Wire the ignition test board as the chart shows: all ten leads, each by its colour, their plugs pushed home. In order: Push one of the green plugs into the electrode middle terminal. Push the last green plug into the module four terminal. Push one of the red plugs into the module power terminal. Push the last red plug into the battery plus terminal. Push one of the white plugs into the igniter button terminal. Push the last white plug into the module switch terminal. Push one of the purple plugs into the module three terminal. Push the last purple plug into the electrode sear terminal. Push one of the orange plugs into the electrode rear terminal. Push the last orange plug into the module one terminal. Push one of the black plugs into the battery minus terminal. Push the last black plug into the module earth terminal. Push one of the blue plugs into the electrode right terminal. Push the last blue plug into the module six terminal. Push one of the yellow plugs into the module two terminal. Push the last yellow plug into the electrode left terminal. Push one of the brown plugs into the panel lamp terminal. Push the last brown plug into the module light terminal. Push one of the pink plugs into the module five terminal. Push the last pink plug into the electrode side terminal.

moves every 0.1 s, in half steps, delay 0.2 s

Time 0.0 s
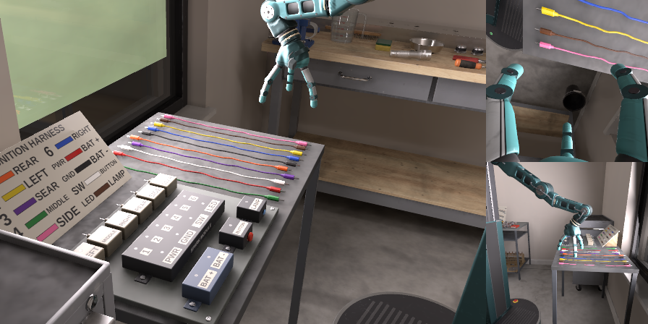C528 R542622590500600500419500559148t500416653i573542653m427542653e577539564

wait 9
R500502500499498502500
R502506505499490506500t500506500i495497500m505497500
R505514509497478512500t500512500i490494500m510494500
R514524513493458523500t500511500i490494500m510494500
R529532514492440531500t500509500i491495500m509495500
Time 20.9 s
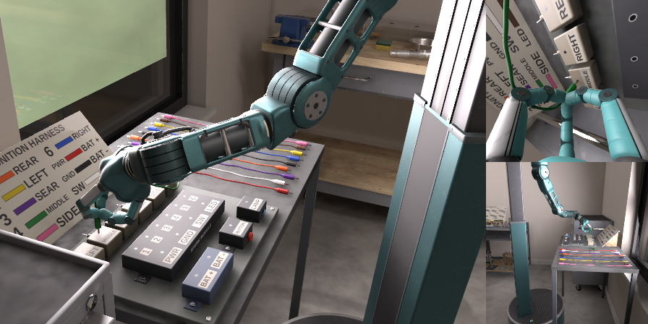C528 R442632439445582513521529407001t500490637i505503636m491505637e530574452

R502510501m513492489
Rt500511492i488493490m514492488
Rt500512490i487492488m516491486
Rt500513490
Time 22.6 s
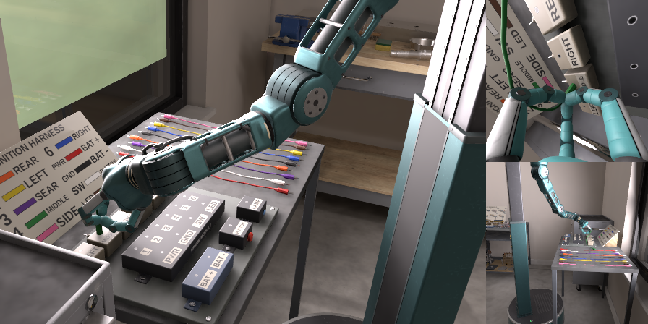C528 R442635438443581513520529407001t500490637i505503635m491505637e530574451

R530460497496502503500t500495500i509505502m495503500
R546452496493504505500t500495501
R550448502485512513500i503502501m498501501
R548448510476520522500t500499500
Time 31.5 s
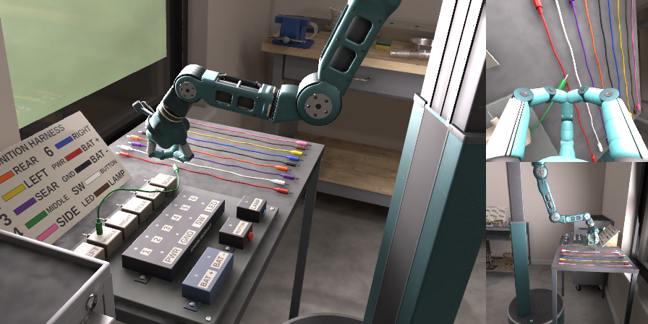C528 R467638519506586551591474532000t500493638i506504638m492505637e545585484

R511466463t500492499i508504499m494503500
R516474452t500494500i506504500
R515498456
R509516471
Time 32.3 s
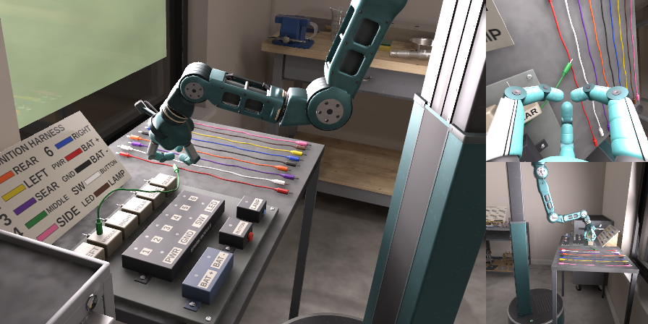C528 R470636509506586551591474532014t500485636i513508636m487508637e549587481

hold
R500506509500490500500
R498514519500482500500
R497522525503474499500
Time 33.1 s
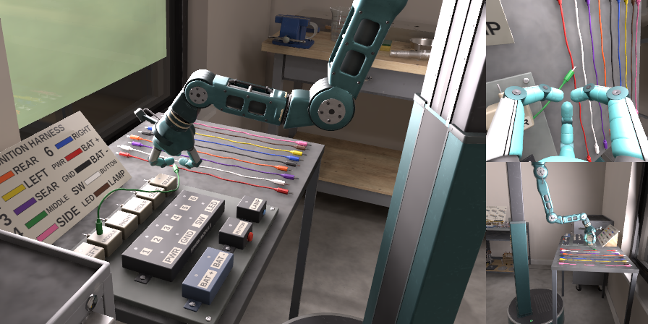C528 R469642515495585553581473551014t500485636i513508636m487508637e552587483

R496536522
R494530517500498500500
R497522512
R497512510
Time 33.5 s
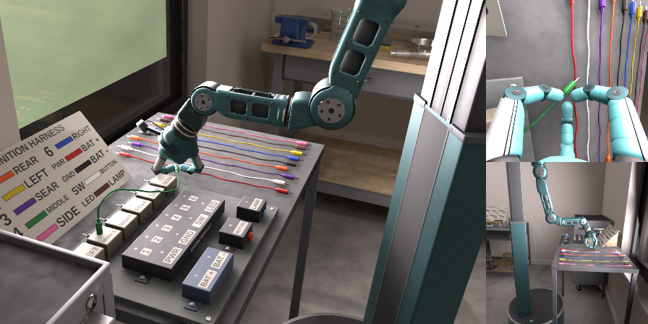C528 R468649520490584553577473558014t500485636i513508636m487508637e551587484

R498506508
R499506506
hold
hold
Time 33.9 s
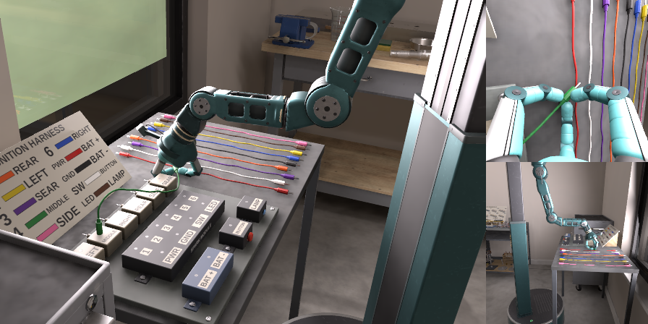C528 R468651521490584553576473558013t500485636i513508636m487507636e550587485

Rt500502500i498499500m501499500
Rt500505500i496498500m504498500
hold
Rt500501499i499499499m501500499
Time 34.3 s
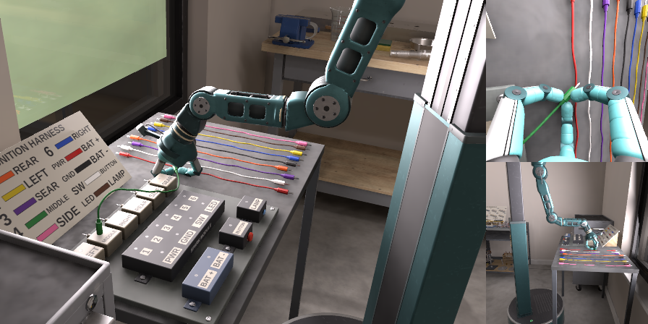C528 R468651521490584553576473558011t500486636i512507636m488507636e550587485

Rt500502497i497498497m504498496
hold
Ri498499499
Rt500502499i499499501m503498499
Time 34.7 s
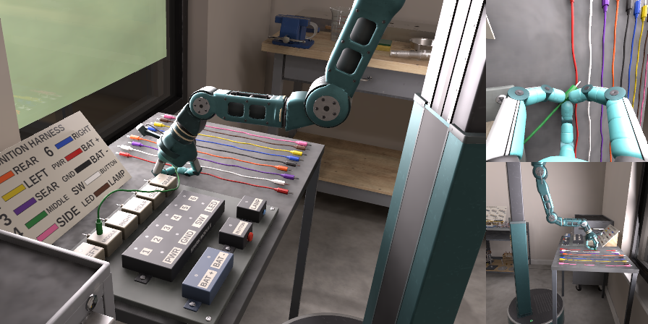C528 R468651522490584553576473558007t500488636i510506634m489506635e550587485

Rt500503498m503498498
R500502500i499499501m504497498
R500498500t500504497i498499500m505497497
R500486500t500505497i497499500
R500470500i497498499m506496495
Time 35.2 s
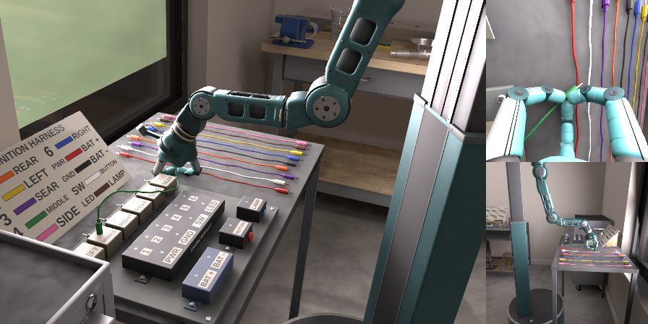C528 R468651522490584553576473558006t500488636i509505634m490506635e550587485

R500458500t500506496i496498499m507495495
R500452500t500505497i495497497m507496496
R500456500
R500466500t500505497
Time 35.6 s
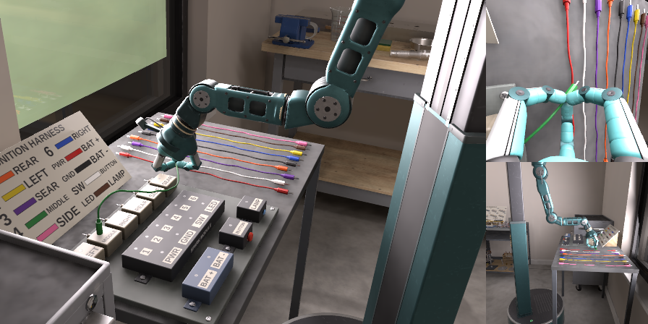C528 R467645522489584553576473558002t500489635i506504633m491505635e551587485

R500482500t500506497i496498498m507496495
R500492500
hold
hold
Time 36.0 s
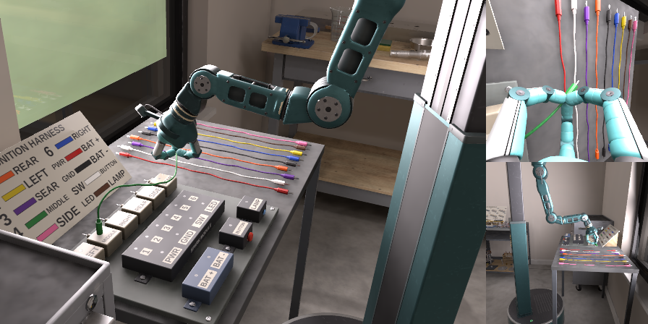C528 R468639522490584553576473558001t500490636i506503633m491505636e551587485

hold
hold
hold
hold
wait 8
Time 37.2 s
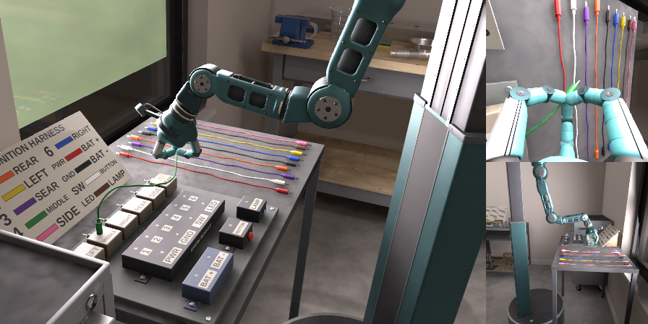C528 R468638522490584553577473558001t500490636i506503634m491505636e551587485

Rt500506496i499499500m508495494
Ri498499501
Ri496498500
Ri496498500
Ri496498500
hold
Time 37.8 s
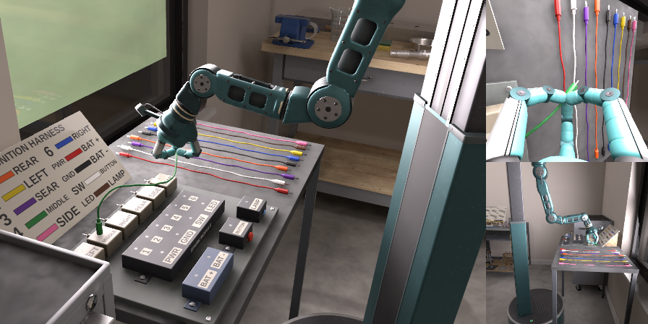C528 R468638522490584553577473558001t500490636i505503635m491505636e551587485

Ri496498501
hold
hold
hold
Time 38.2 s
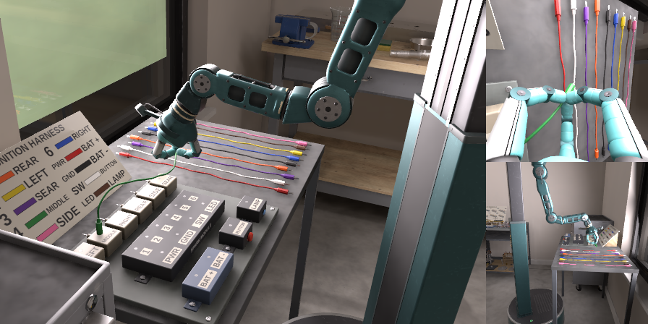C528 R468638522490584553577473558001t500490637i505503637m491505636e551587485

hold
hold
hold
hold
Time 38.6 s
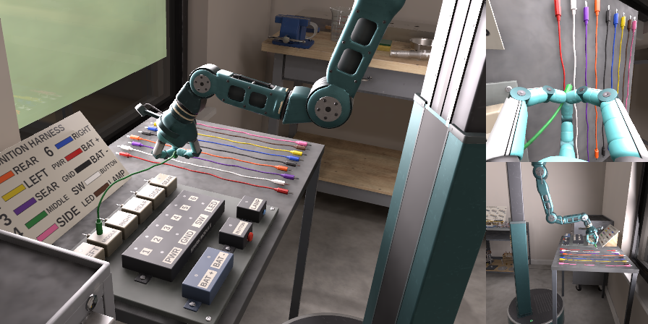C528 R468638522490584553577473558001t500490637i505503638m491505636e551587485

hold
hold
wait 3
R501486494497500501500t500502499i496498497m502499499
R501472480493502501500t500505497i492495493m506497496
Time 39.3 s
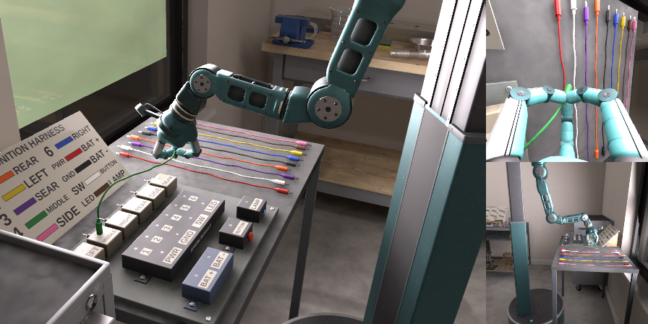C528 R468638522490584553577473558001t500490637i505503638m491505636e551587485

R502462450480508499500t500508495i488493490m510494493
R502458421470512499500t500509493i487493489m511494491
R503458402463514498500t500510493i487492489m512493491
R505464393459516498500t500511492i485492487m514492489
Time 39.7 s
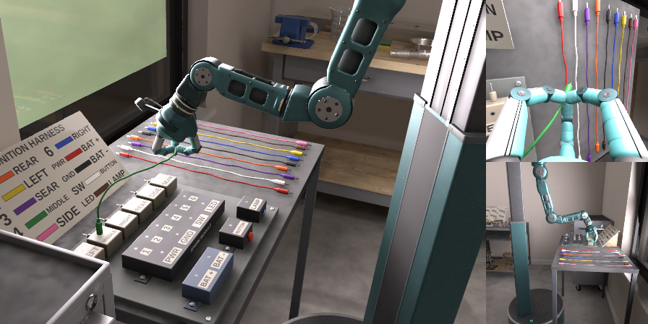C528 R468633514491589545579478558001t500490637i504503637m491505637e551587484

R505470389456518499500t500512491i484491485m515491487
R504472386456518499500t500513490i483490484m516491486
R505476385456516499500
R505482387456516499500
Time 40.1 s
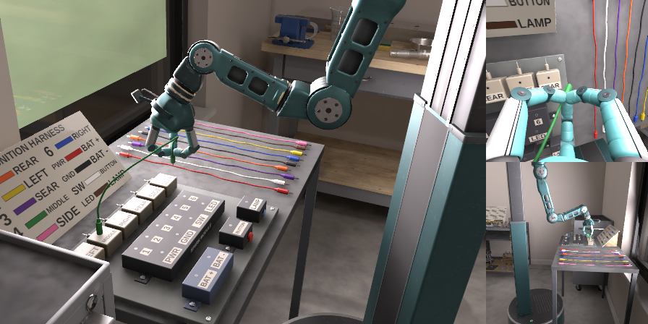C528 R469626491496598518585494553000t500490637i504502637m491505637e550587482

R506492392456516499500
R505500402461514499500t500511491i485491487m514492488
R505514425470512499500t500510493i487492489m513493490
R503526448478508500500
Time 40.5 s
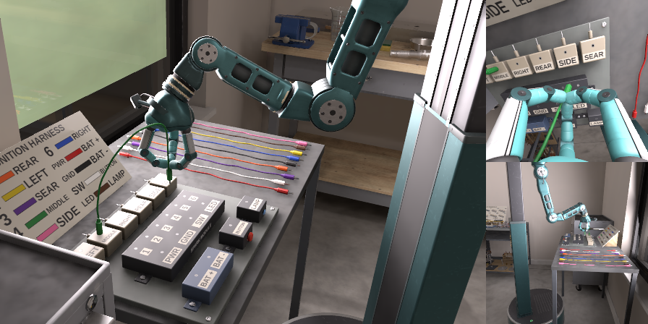C528 R471623467497599489590507542000t500490637i504502637m491505637e551587480

R501528474488504501500
R500524491m512493490
hold
R500504500
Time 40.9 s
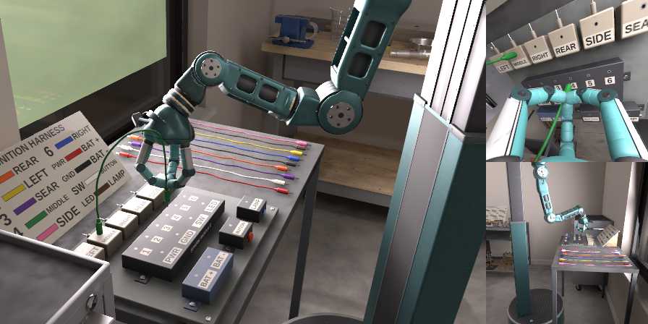C528 R471627458497597476592512537000t500490638i504502637m491505637e554588480

hold
hold
R499502502496500500500
R498504504492500498500
R498506504
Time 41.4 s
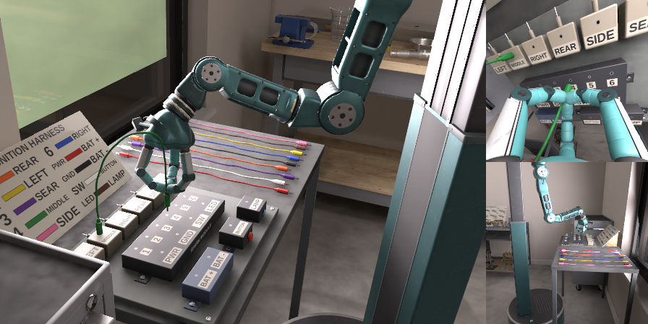C528 R471628458497597476592512537000t500490638i504502637m491505637e554588480

R499508502
R501508498
R502508496
R502508496
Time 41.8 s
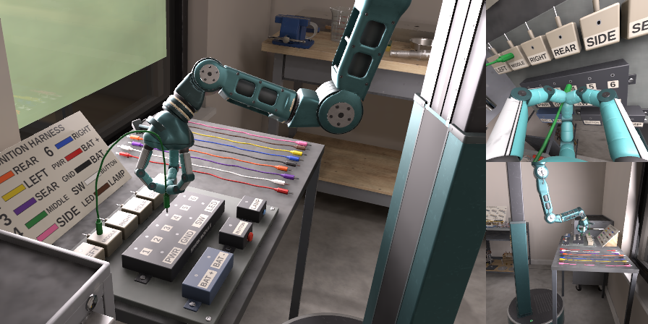C528 R471630458497596473592513536000t500490638i504502637m491505637e554588480

R500510500
R499512502
R499512502
Rt500511492i486492488m514492489
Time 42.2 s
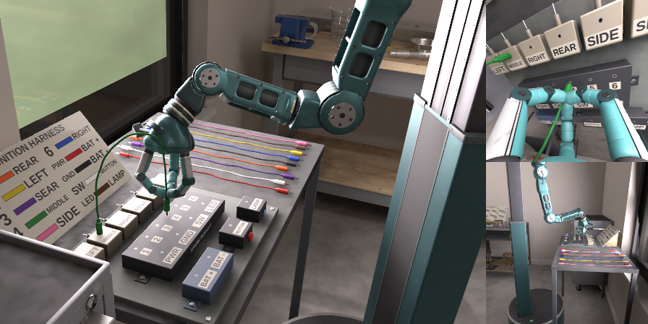C528 R471632458497596472592513536000t500490638i504502637m491505637e554588480

Rt500512490i485491486m515491487
Rt500513490i483490485m516491486
hold
R500506500
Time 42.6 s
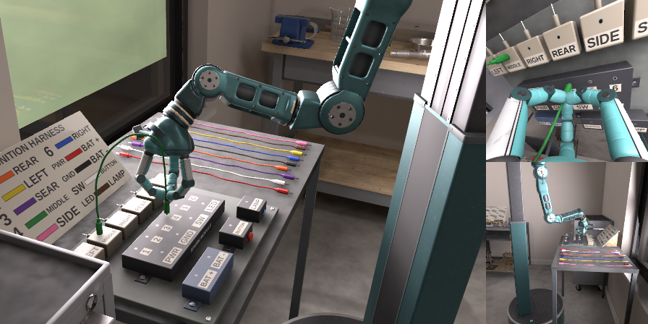C528 R471632458497596472592513536000t500490638i504502637m491505637e554588480

R500512500
R502520501
R502526501
R503532499
R503532499
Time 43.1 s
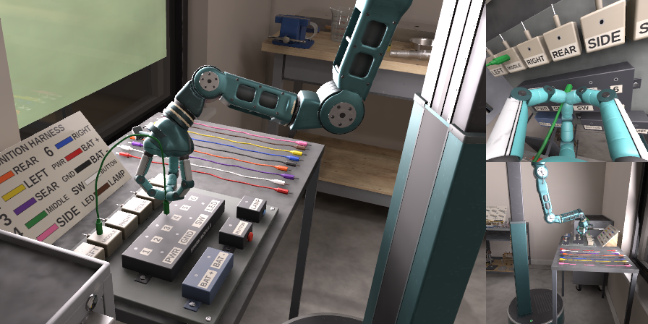C528 R471633458496596472592514536000t500490638i504502637m491505637e554588480

R502530501
hold
hold
R500514500501500498500i484491486
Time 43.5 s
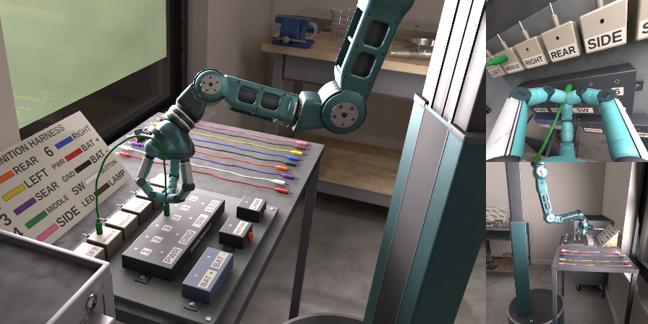C528 R471634458496596471592515536000t500490637i504502636m490506637e555588480

R501498503500500500500t500509493i489494491m512493491
R501484512t500501497i501500497m503498496
R502464528t500496499i509505500m497502499
R503438555503496504500t500494500m495503500
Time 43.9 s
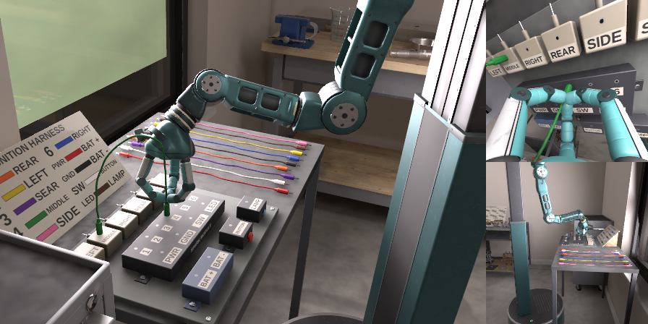C528 R471634458496596471592515536000t500490637i504502636m491505637e556588480

R502422579505488504500i507504501
R488422599512476508500m498501501
R472430609521464512500
R459442613528452516500
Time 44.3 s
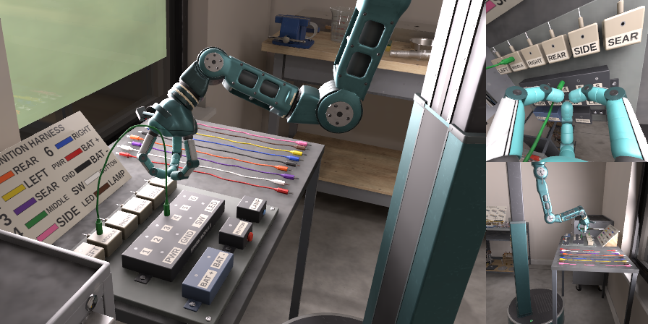C528 R471619473494597475588517544013t500485637i512507636m487508636e551587484

R449454615533442520500
R444464617538436523500
R439472617539430525500
R435478617541426526500
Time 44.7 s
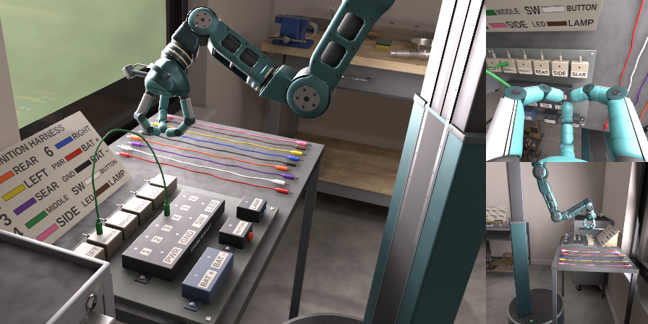C528 R462610494488599490567515573013t500484637i513507636m487508637e536581493

R430484613542426527500
R434490606542428527500
R439494595538432527500
R449496578532442522500
